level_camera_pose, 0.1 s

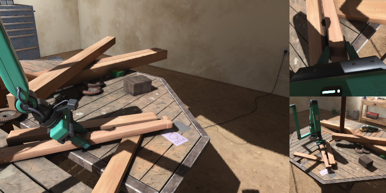R -175 437 595, 59 74 31, 31 15 -94, 50. Camera 469, 2 42 91, 100 -5 0
R456609399559574531531515406050

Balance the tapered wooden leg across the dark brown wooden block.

R457604399559574531531515406040
